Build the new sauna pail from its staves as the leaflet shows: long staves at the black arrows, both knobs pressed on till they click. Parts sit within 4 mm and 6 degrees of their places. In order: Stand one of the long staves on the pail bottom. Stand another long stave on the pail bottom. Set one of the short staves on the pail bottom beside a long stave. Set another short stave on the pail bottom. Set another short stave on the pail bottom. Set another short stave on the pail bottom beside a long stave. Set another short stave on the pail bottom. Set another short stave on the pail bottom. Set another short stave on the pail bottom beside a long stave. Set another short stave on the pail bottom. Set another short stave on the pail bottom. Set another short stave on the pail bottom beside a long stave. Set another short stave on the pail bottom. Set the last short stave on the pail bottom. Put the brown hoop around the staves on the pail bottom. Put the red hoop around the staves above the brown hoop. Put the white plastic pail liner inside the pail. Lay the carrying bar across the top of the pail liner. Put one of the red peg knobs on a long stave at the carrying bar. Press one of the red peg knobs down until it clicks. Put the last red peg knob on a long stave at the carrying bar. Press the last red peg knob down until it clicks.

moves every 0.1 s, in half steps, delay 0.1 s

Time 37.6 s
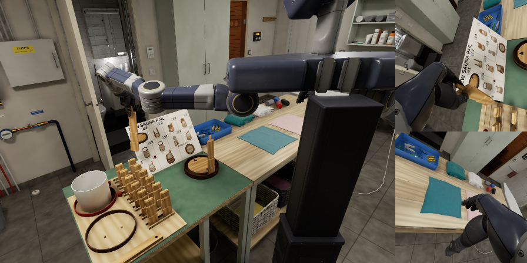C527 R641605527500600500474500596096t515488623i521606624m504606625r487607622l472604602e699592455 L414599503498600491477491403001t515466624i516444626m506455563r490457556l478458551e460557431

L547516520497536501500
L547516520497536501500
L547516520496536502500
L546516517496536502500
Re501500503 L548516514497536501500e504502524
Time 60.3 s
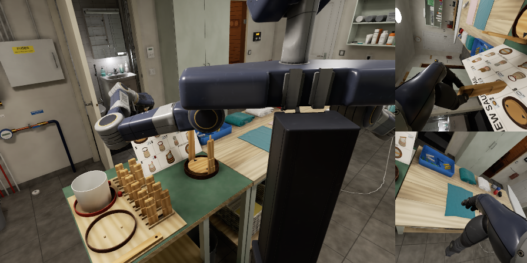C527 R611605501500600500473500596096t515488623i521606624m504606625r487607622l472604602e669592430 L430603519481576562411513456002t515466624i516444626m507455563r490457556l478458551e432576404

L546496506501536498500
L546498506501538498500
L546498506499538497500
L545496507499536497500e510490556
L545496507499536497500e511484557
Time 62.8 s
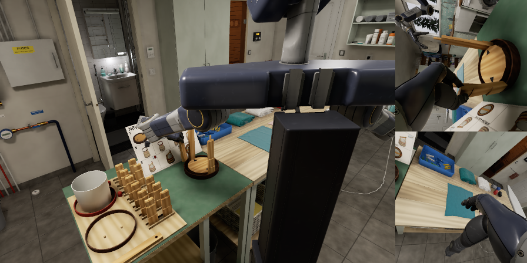C527 R611605501500600500473500596096t515488623i521606624m504606625r487607622l472604602e669592430 L470652522541575552411519542002t515466624i516444626m507455563r490457556l478458551e454593443

L509496496499500497500
L518496495499500494500
L521498492
L520500494
L513504494
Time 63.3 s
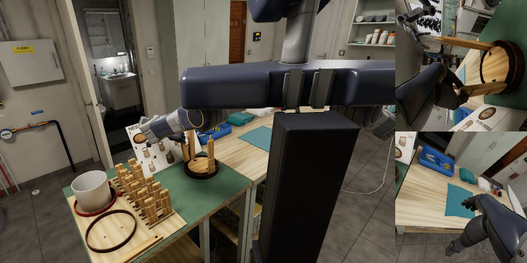C527 R611605501500600500473500596096t515488623i521606624m504606625r487607622l472604602e669592430 L473652521542575551412521542002t515466624i516444626m507455563r490457556l478458551e453594442

L505506496
L501504498
L501502498
L497502501
L494500501
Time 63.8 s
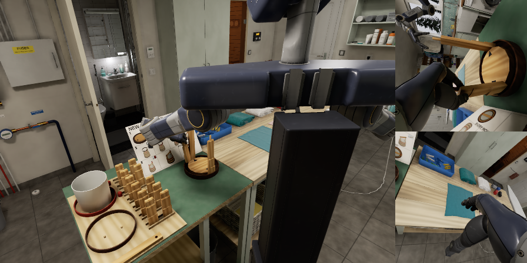C527 R611605501500600500473500596096t515488623i521606624m504606625r487607622l472604602e669592430 L475654521542575551412521542002t515466624i516444626m507455563r490457556l478458551e454595442

L493500503
L492502502
L499502497502500504500
L509500494504500509500
L517502487506500513500
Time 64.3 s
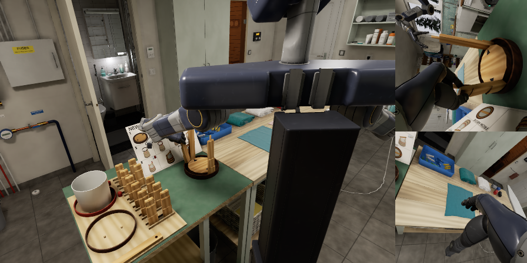C527 R611605501500600500473500596096t515488623i521606624m504606625r487607622l472604602e669592430 L473655522542575552412520542002t515466624i516444626m507455563r490457556l478458551e456594444

L524502484506500516500e471508453
L527502484508500517500
L526502486508500517500
L515502491505500510500
L505500496
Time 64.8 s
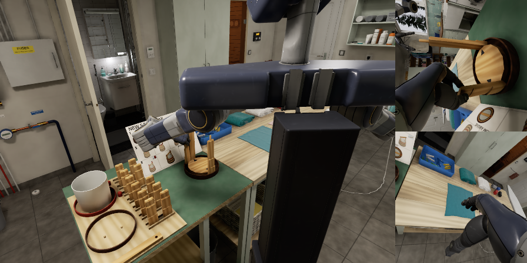C527 R611605501500600500473500596096t515488623i521606624m504606625r487607622l472604602e669592430 L479656519530577557410504543002t515467624i516444626m507455563r490457556l478458551e448597432

hold
hold
L502502497502500501500
L503506495503502502500
L503508495
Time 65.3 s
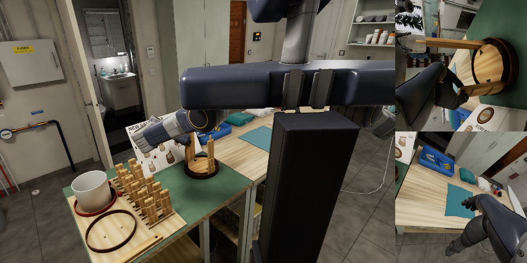C527 R611605501500600500473500596096t515488623i521606624m504606625r487607622l472604602e669592430 L479657519529576558410502543002t515467624i516444626m507455563r490457556l478458551e448598431

L502508497t500492498i501507498
Lt500497499i500502499
Lt500501500i500499500
Lt501502500i500498500
Lt501504500i500497500
Lt500504500i499496500
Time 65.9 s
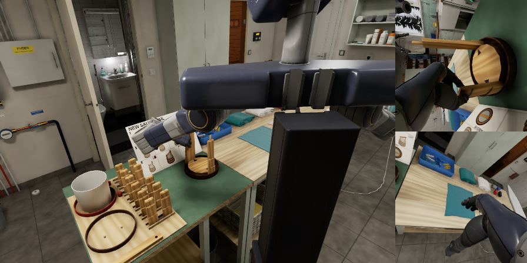C527 R611605501500600500473500596096t515488623i521606624m504606625r487607622l472604602e669592430 L480659519529576558410501544005t515468625i516443626m507455563r490457556l478458551e449598431

Lt500508500i499490499m500502503r500500503l501502504
Lt500504500m500501504r500501503l500501503
Lm500500506r500502507l501502506
Lt500499500i500498500m500500504r500501504l500501503
L500496496m500502505r500501503l500500503
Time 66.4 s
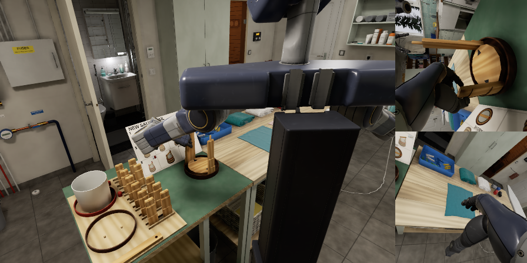C527 R611605501500600500473500596096t515488623i521606624m504606625r487607622l472604602e669592430 L480659519529576558410501544015t515475625i515433625m507456566r490458559l478459554e449598431

L498484489m499502504r500500502l500500502
L492472483500498500500m499501504
L490464482499490502500r500500502
L488464485496482502500r500500502l501500501e478488467
L484474488494474501500m500499501e480490464
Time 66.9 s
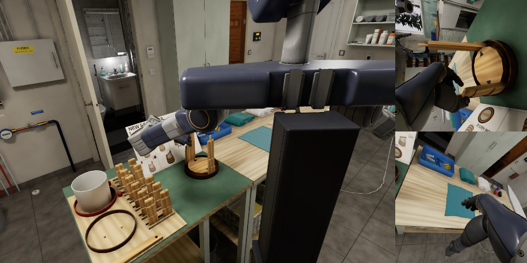C527 R611605501500600500473500596096t515488623i521606624m504606625r487607622l472604602e669592430 L478655517528576558409501542014t515474625i515432625m506458573r490459564l478460558e446598426

L482484487494468501500m500499501r500500502e484496459
L482490487494466501500l500501501
L482490487493466500500
L482490487493464500500
L481490485493464500500
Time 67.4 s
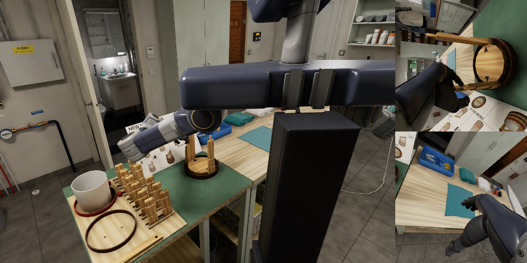C527 R611605501500600500473500596096t515488623i521606624m504606625r487607622l472604602e669592430 L472649514508580559401501512014t515474625i515432625m506457574r490460566l478461560e441596414

L481492485493466500500e489488469
L480492487493466500500
L481492488494466498500
L481492488494466498500
L480492487492464497500e488478481
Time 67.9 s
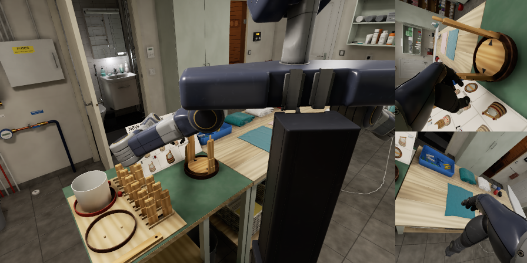C527 R611605501500600500473500596096t515488623i521606624m504606625r487607622l472604602e669592430 L466648511490584553402501481014t515474625i515432625m506457574r490460566l478461560e438594405

L480492487492464497500e486472484
L480492487494466498500e487472487
L481492488495466497500e489474488
L481490488494466494500e491474492
L479490489494466494500
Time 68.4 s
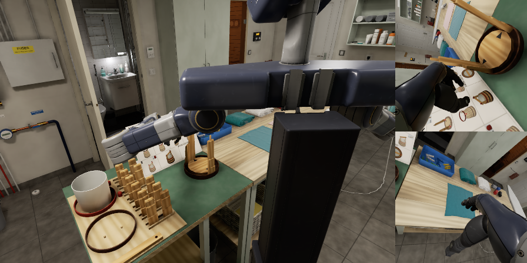C527 R611605501500600500473500596096t515488623i521606624m504606625r487607622l472604602e669592430 L459646507475588540415500447014t515474625i515432625m506457574r490460566l478461560e435587400

L477492488493464496500
L480492487493464496500
L479492489496464495500
L479492489497464493500e499496494
L480492487495464492500e500502496
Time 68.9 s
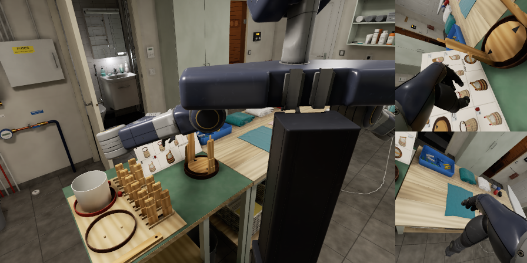C527 R611605501500600500473500596096t515488623i521606624m504606625r487607622l472604602e669592430 L453644504468591526438500421014t515474625i515432625m506457574r490460566l478461560e433582398

L478492486494466494500e502508497
L479492489497466493500e505514496
L479492489497464493500e505514496
L477492488497464493500e506514499
L477492488500464493500e506514499
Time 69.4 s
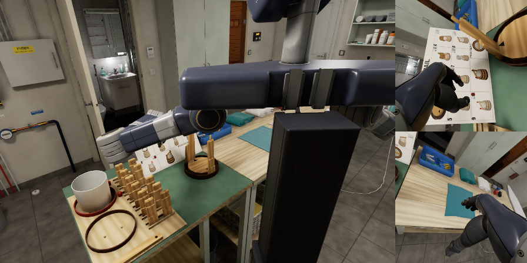C527 R611605501500600500473500596096t515488623i521606624m504606625r487607622l472604602e669592430 L446643500468594511468500405014t515474625i515432625m506457574r490460566l478461560e434584396

L477494488500466493500
L477492488500466493500
L477492488500464493500
L478492486500464493500
L477492488500466493500
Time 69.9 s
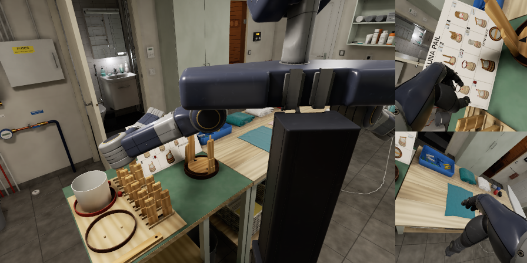C527 R611605501500600500473500596096t515488623i521606624m504606625r487607622l472604602e669592430 L440641497474596500502501400014t515474625i515432625m506457574r490460566l478461560e436588394

L477492488500466493500
L478492486502466494500e501504506
L477492488502466494500
L477494488502466494500
L480500487502468494500
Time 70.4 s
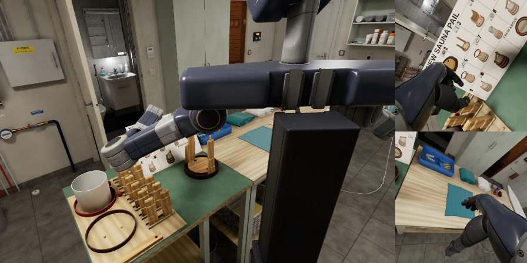C527 R611605501500600500473500596096t515488623i521606624m504606625r487607622l472604602e669592430 L433639494482598493535500406014t515474625i515432625m506457574r490460566l478461560e437591395

L484510488502474497500
L489518491502482497500
L494512494
L499504497500498500500
hold
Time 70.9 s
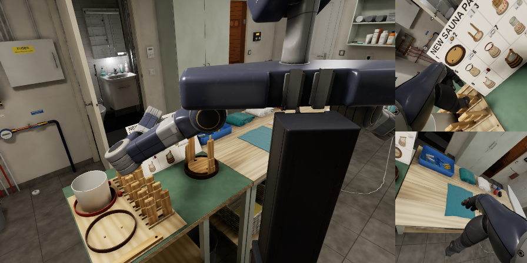C527 R611605501500600500473500596096t515488623i521606624m504606625r487607622l472604602e669592430 L429642492488599492553500415014t515474625i515432625m506457574r490460566l478461560e439595395

hold
B500500501
B499499511
B498497527
B498495539
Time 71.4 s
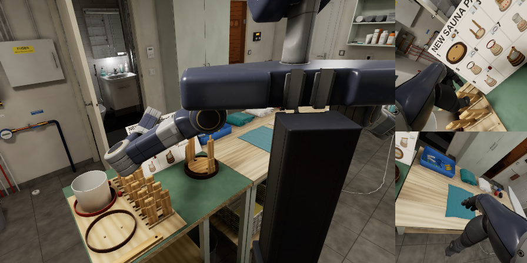C527 R610605502500600500472500596096t515488623i521606624m504606625r487607622l472604602e668592431 L428642490487599491555500416014t515474625i515432625m506457574r490460566l478461560e438595394

B498495538
B498496526
hold
L503498499
hold
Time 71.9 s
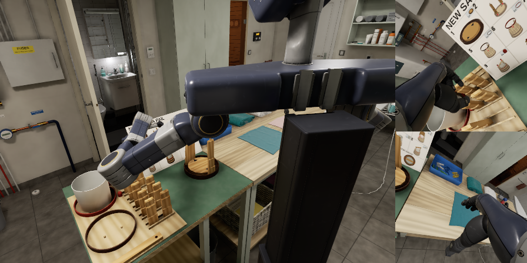C527 R598605505500600500462500593096t515488623i521606624m504606625r487607622l472604602e664592442 L419642475488599490563500422014t515474625i515432625m506457574r490460566l478461560e440595380

hold
hold
hold
hold
hold
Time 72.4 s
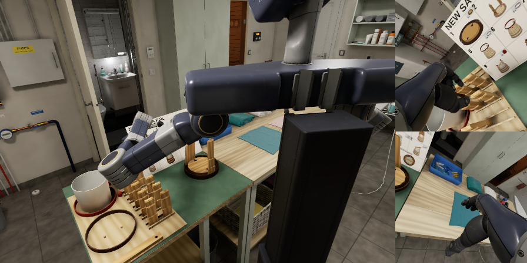C527 R598605505500600500462500593096t515488623i521606624m504606625r487607622l472604602e664592442 L419642475488599490563500422014t515474625i515432625m506457574r490460566l478461560e440595380

hold
L501492498
L499492497
L498516496
L499544494500498500500
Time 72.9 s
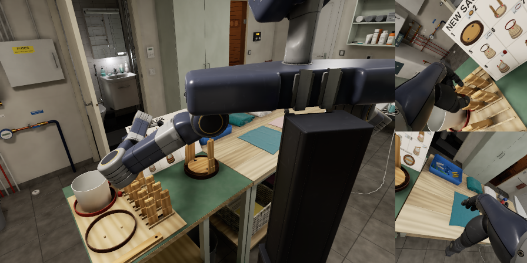C527 R598605506500600500462500593096t515488623i521606624m504606625r487607622l472604602e664592442 L419641475488599490563500422014t515474625i515432625m506457574r490460566l478461560e439594380

L502546497
L501534498
L501518498
hold
hold
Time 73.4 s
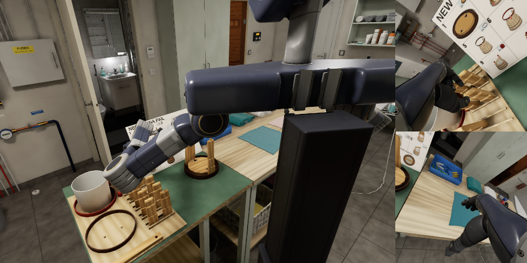C527 R598605505500600500462500593096t515488623i521606624m504606625r487607622l472604602e664592442 L418651475489599490564499423014t515474625i515432625m506457574r490460566l478461560e442599380

hold
L501514498502500501500
L502530497e506508499
L502534497
L501530498501502498500
L501518498
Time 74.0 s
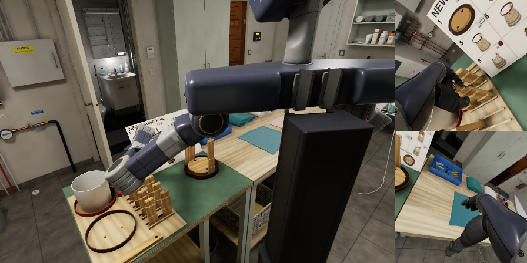C527 R598605505500600500462500593096t515488623i521606624m504606625r487607622l472604602e664592442 L418655475488599491564500423014t515474625i515432625m506457574r490460566l478461560e443601380

hold
hold
Lt500495500i500504500
hold
Lt500495500i500505500
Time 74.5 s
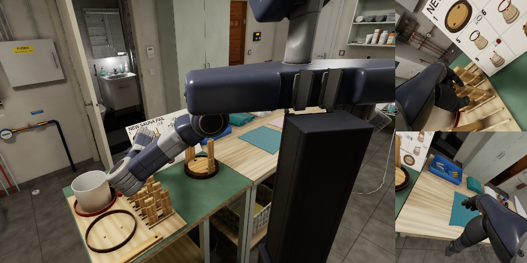C527 R598605505500600500462500593096t515488623i521606624m504606625r487607622l472604602e664592442 L418659475489599491563500422013t515473625i515433625m506457574r490460566l478461560e444602379

Lt500495500i500505500
Lt500495500i500505500
Lt500495500i501505500
Lt500495500i501505500
Lt500499500i500501500
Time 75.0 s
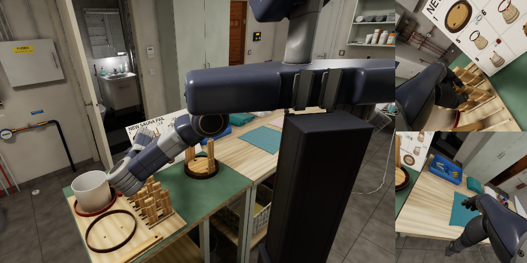C527 R598605505500600500462500593096t515488623i521606624m504606625r487607622l472604602e664592442 L418659475489599491563500422002t515465625i516440626m506457574r490460566l478461560e444602379

Lt500495498i500505498m500500499r500500499l501499499
Lt501491497i501509497m500500497r500500497l501499497
hold
Lt501491497m500500497r500500497
Lm500500497r500500497l501500498
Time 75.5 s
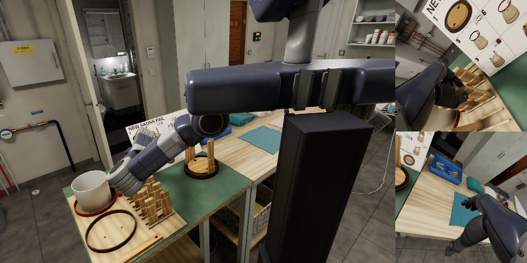C527 R598605505500600500462500593096t515488623i521606624m504606625r487607622l472604602e664592442 L418659475489599491563500422000t515464624i516442625m506456572r490460564l479460557e444602379

Lm500500497l501500498
Lm500500497r500500497l500500498
L503494499m500500497r500500497l500500498
L504474500499502502500
L506456502501506503500i501509497m500500497r500499497l500499498
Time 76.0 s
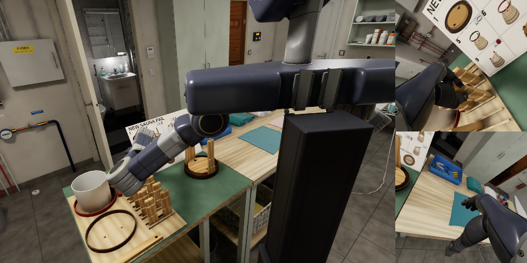C527 R598605505500600500462500593096t515488623i521606624m504606625r487607622l472604602e664592442 L419658475489599491563500422000t515464624i516441626m506456567r490460560l479460554e444602379

L515460507501516503500
L526476512502528501500m500500497r500499498l500499498
L531490518502536501500e490482494
L530496517503538502500e489480495
L530498517504538500500m500499499r500499499l500499499e490480496
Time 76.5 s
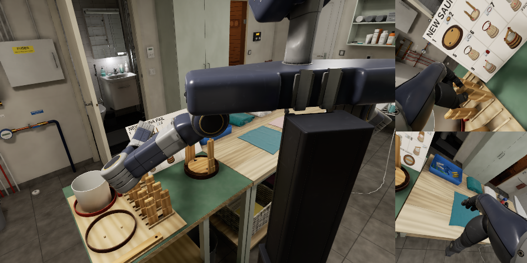C527 R598605505500600500462500593096t515488623i521606624m504606625r487607622l472604602e664592442 L424651479485599495543502410000t515464624i516442625m506456564r490459557l478459552e441597378

L528498515504536500500
L530498517504536500500
L530498517503538499500
L530498517503538499500
L530498517504536500500
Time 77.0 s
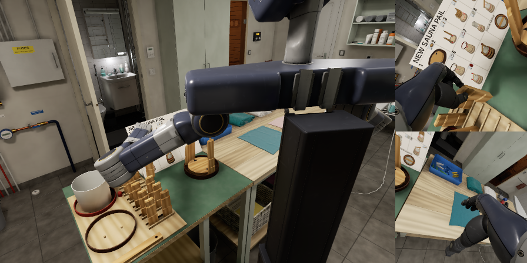C527 R598605505500600500462500593096t515488623i521606624m504606625r487607622l472604602e664592442 L431651483484599503512505401001t515464624i516442625m506455563r490458556l478458551e438592378

L530498517504536500500
L528498515503538499500
L530498517503538499500
L529498518504536498500
L530498517504536498500
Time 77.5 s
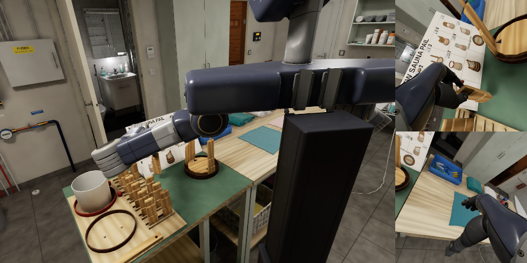C527 R598605505500600500462500593096t515488623i521606624m504606625r487607622l472604602e664592442 L440651490487598512473508404001t515464624i516442625m506455563r490458556l478458551e436587382

L530498517503538499500
L530498517503538499500
L530498517504538498500
L527498517504538498500e504512538
L527498517504538498500e501506543
